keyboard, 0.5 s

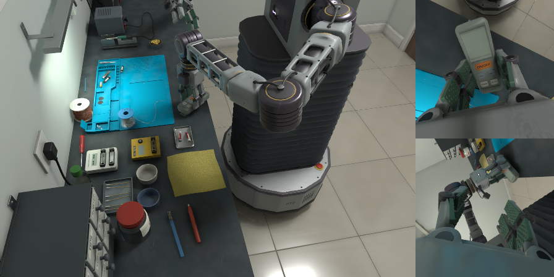R -80 588 1127, 18 33 -93, 61 70 37, 72. L -57 771 902, 0 100 0, 77 0 -64, 49. Camera 1573, 0 74 67, 100 0 0

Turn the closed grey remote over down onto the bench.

L> a1 f6 w1 l1 x9
